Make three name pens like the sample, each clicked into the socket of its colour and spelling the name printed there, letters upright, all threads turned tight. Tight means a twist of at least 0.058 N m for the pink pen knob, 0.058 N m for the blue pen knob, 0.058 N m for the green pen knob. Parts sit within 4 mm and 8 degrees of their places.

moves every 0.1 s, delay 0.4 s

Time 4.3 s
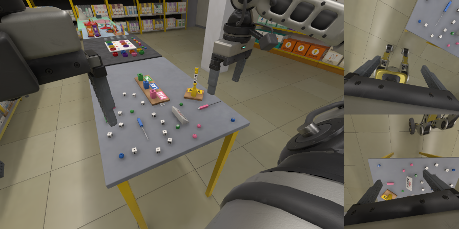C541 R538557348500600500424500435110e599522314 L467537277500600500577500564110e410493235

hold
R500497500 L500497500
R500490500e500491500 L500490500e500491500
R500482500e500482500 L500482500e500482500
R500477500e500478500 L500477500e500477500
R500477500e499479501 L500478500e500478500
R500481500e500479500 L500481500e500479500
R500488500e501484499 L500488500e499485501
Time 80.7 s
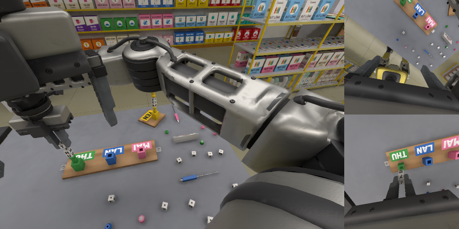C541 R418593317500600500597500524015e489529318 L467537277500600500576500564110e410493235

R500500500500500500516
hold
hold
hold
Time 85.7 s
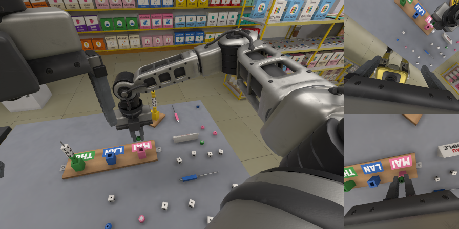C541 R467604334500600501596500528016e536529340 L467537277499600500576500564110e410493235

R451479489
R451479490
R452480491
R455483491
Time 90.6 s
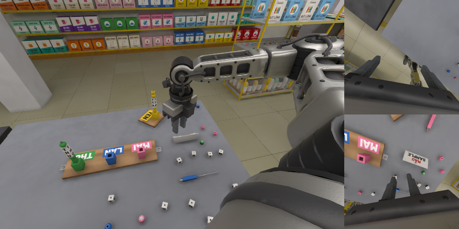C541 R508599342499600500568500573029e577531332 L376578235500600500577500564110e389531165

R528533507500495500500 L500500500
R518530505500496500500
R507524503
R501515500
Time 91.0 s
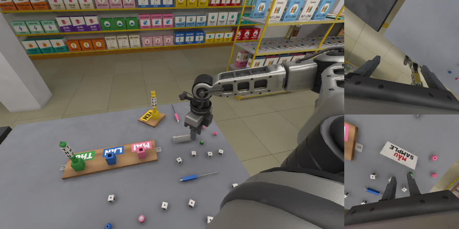C541 R524613347500600500559500581029e588535325 L375578234500600500577500564110e389531164

hold
hold
hold
hold
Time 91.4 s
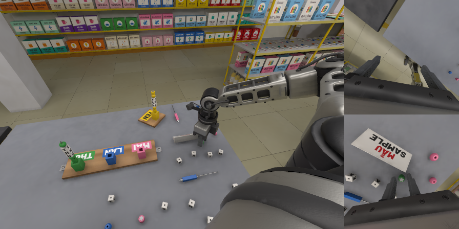C541 R531624348500600499555501583029e590537323 L375578234500600500577500564110e389531164

R500500500500500500471
hold
hold
hold
R499498500
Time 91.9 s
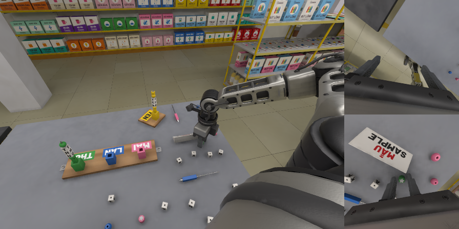C541 R531626348500600500555500583029e590537324 L375578234500600500577500564110e389531164

R498487499
R495474498500498500500
R485466492500494500500
R474464486500490500500
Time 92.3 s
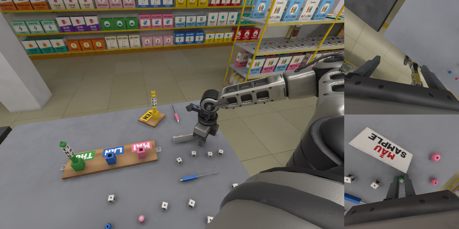C541 R531626348500600500555500583015e590537324 L375578234500600500577500564110e389531164

R464471480500487500500e482492515 Le501500500
R458480477500485500500
R455485476500483500500
R455487475500483500500
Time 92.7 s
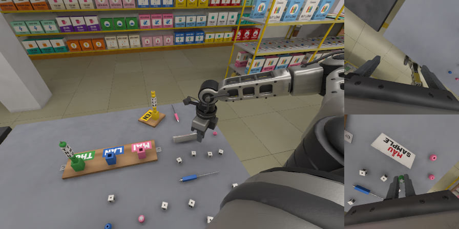C541 R528616347500600500552500585015e591536323 L375578234500600500577500564110e389531164

R455487476500483500500e458493521
R455487476500483500500e455491519
R455487476499483500500e453490516 Le500498501
R455486477499483500500
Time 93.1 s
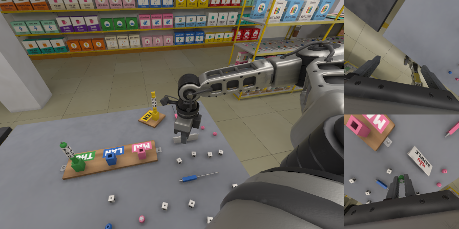C541 R509606336500600500529500596015e581534330 L375579234500600500577500564110e389532164

R453486480500483501500
R452488484500483500500
R450487490500483500500
R449486494500483501500
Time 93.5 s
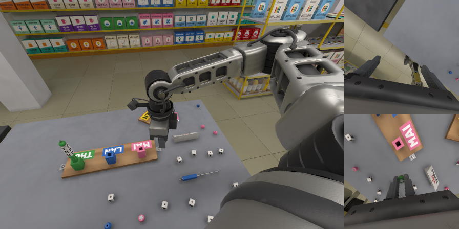C541 R490599325501600500504500600015e561530338 L375578235500600500577500564110e390531164

R449486497500483501500
R450487499500483500500
R449487500500483500500
R449487500500483501500
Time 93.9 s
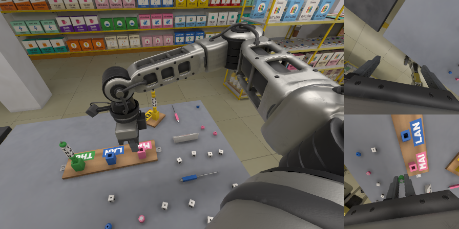C541 R471595319501600500482500598015e539527340 L375579234500600500577500564110e390530164

R449487500500483501500
R449487500500483501500
R450488501501484501500
R454490501501485500500
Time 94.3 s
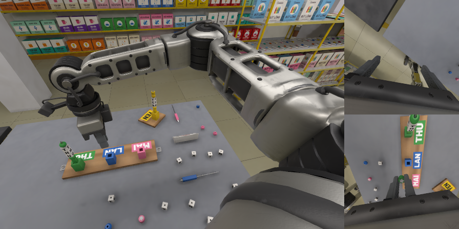C541 R450589318501600500457501591015e518526336 L375579234500600500577500564110e390530164

R466498501501489500500
R481506501501493501500
R492507502
hold
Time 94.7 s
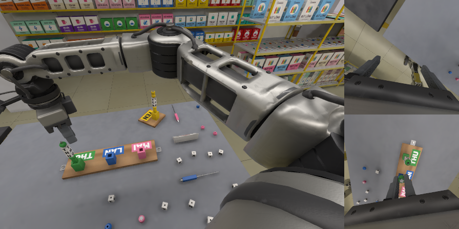C541 R428584317500600500436501577015e499526326 L375579234500600500577500564110e390530164

hold
hold
R501503501
R501506501
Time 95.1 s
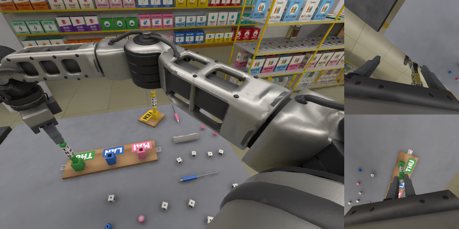C541 R418584317500600500428500569015e490527319 L375579234500600500577500564110e389530164

R500507500
R500505500
R500503500
hold
hold
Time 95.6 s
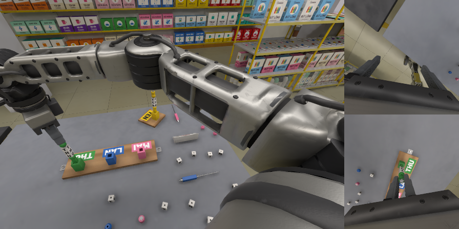C541 R418586317500600501428500569015e490528319 L375579234500600500577500564110e389530164

R500502500500522500500
R500502500500545500500
R500502500500554500500
R500502500500555500500e499495499
R500502501500555500500
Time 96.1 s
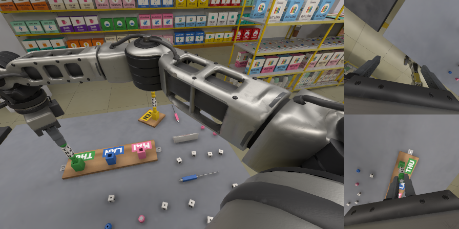C541 R418587317500600500428500569015e490529319 L375579234500600500577500564110e389530164

R500502501500556500500
R499502501500556500500
R499502501500555500500
R500502501500555500500
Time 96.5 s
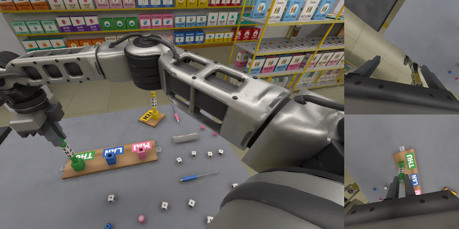C541 R418587317500600500491500600015e490527319 L375579234500600500577500564110e389530164

R500502501500555500500
R500502501500555500500
R500502501500555500500
R500502501500555500500
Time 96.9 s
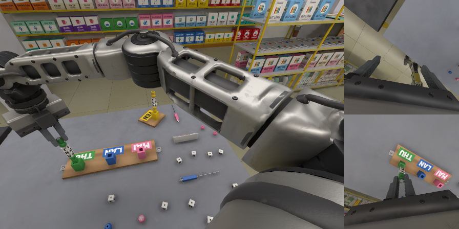C541 R418587317500600500565500576015e489526318 L375578235500600500577500564110e389530164

R500502501500556500500
R500502501501556500500
R500502501500555500500
R500502501500555500500
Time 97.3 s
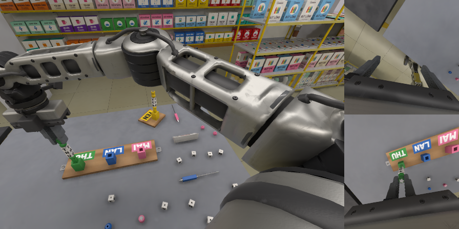C541 R418587317500600499600500505015e490525318 L375578235500600500577500564110e389530164

R501502501500552500500
R501502501500533500500
hold
hold
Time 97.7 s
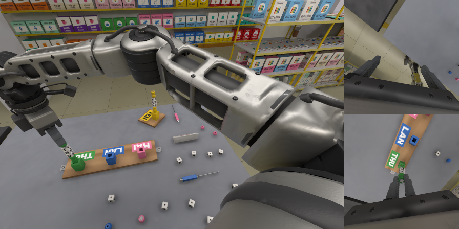C541 R418587317500600500573500431015e490524318 L375578235500600500577500564110e389530164

hold
R501502501501501499510
hold
R500502501500500500500
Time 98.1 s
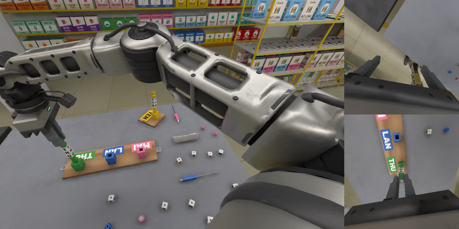C541 R418587317499600499532500405015e490523318 L375579235500600500577500564110e390530164

R500500500
R500499500500487500500
R500499500501465500500
R500500500500450500500
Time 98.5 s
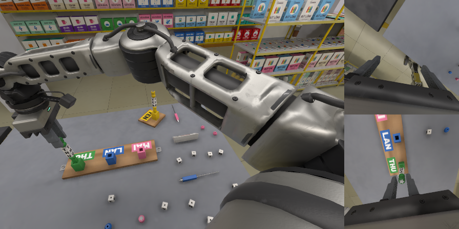C541 R418587317500600500531500405025e489523318 L375579234500600500577500564110e390530164

R500500500500445500500
R500500500500444500500
R500500499500444500500
R500500500500444500500
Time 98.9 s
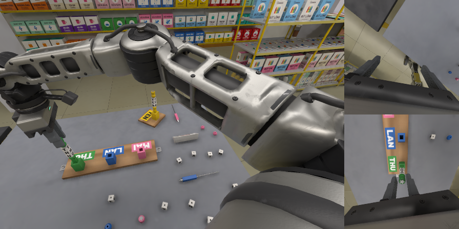C541 R418587318500600500544500410025e490524318 L375578234500600500577500564110e389530164

R500501501500444500500
R500500500500444500500
R500500500500444500500
R500500500500444500500
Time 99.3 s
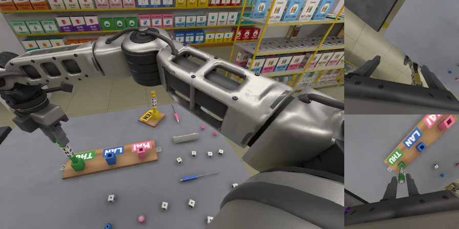C541 R418587317500600500598500480025e490525318 L375578234500600500577500564110e390530164

R500500500500444500500
R500500500500443500500
R500500500500443500500
R500500500500444500500
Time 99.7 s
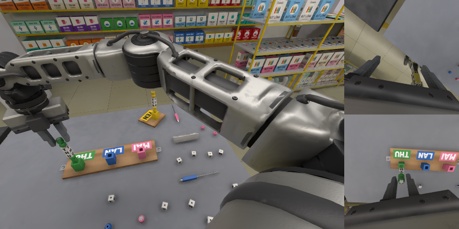C541 R418587317500600500581500559025e490527318 L375578234500600500577500564110e390530164

R500500500500444500500
R500500500500444500500
R500500500500444500500
R500500500500444500500
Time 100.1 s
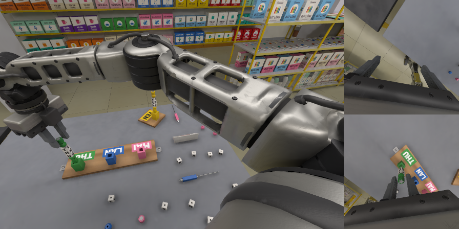C541 R418587317501600500511500599025e490528318 L375578234500600500577500564110e390530164

R500500500499444500500
R500500500499444500500
R500501500500444500500
R500501500500444500500
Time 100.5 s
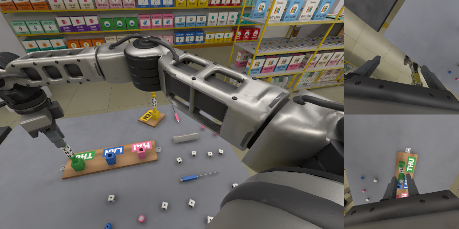C541 R418587317500600501434500575025e490529319 L375578234500600500577500564110e390530164

R500500500500444500500
R500499500500444500500
R500500500500443500500
R500500500500444500500
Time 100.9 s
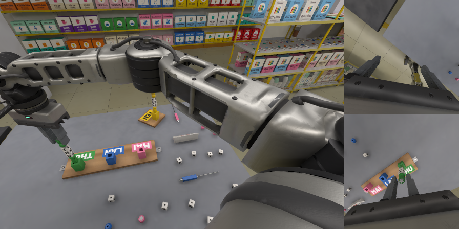C541 R418587317500600500400500503025e490530319 L375578234500600500577500564110e390530164

R500500500500444500500
R500500500500456500500
R500500500500478500500
hold
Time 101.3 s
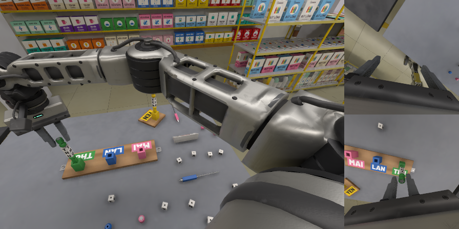C541 R418587317500600500423500436025e490530319 L375578234500600500577500564110e390530164

hold
R500500500500500500475
hold
hold
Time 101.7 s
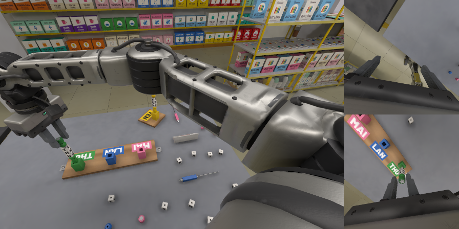C541 R418587317500600500484500401025e490531319 L375578234500600500577500564110e390530164

hold
R500500501500504500500
R500500501500523500500
R500500501500544500500
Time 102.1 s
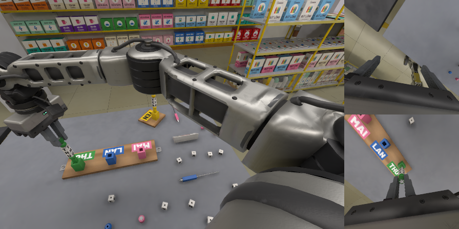C541 R418587317500600500485500401015e490531319 L375578234500600500577500564110e390530164

R500500501500554500500
R500500501500556500500e501496500
R500500501500556500500
R500500501500556500500
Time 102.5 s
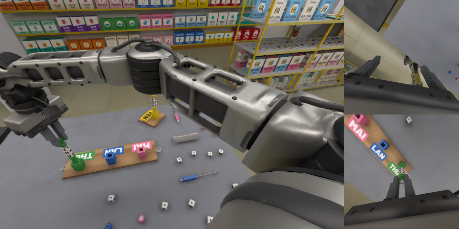C541 R418587317500600500471500404014e490531319 L375578234500600500577500564110e390530164

R500500501500557500500
R500500501501557500500
R500500501501556500500
R500500501500556500500
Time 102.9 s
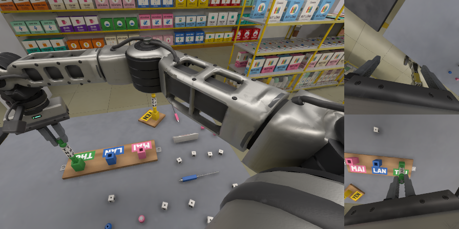C541 R418587317500600500411500455014e490530319 L375579235500600500577500564110e390530164

R500500501500556500500
R500500501500556500500
R500500501501556500500
R501500501501557500500
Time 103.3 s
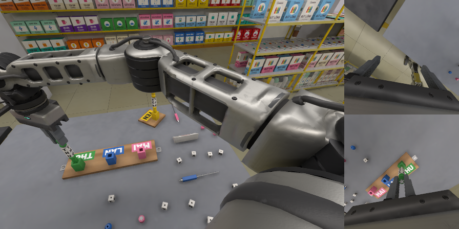C541 R418587317500600500407500536014e490529319 L375579234500600500577500564110e390530164

R501500501500557500500
R500500501500556500500e500494499
R500500501500556500500
R500500500500556500500
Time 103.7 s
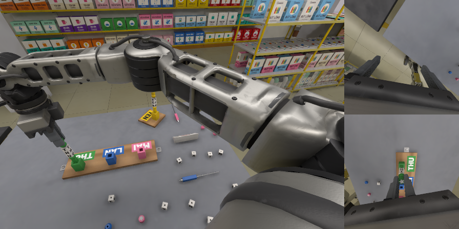C541 R418587317500600500463500593014e490529319 L375579234500600500577500564110e390530164

R501500500500556500500
R501500500500556499500
R500500501500556499500
R500500500500556499500
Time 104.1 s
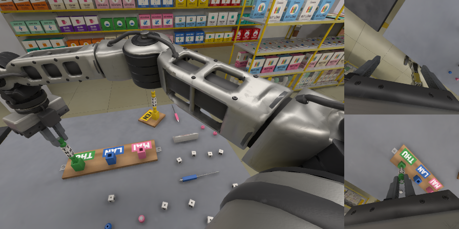C541 R418587317500600499544501590014e490527319 L375578234500600500577500564110e390530164

R500500500500557500500
R500500500500556500500
R500500500500556500500
R500500500500556500500
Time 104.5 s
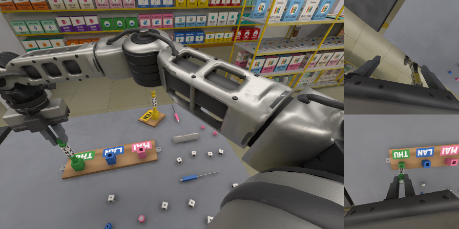C541 R418587317500600500596500529014e490526318 L375578235500600500577500564110e390530164

R500500500500556500500
R500499500500553500500
R500499501500534500500
hold
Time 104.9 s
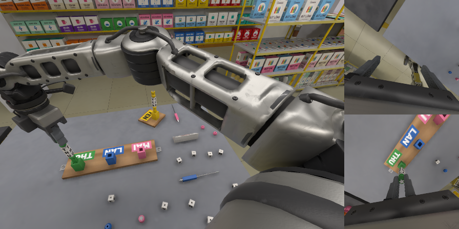C541 R418587317500600500586500449015e490525318 L375578234500600500577500564110e390530164

L500500500
hold
R500499500500500500510
hold
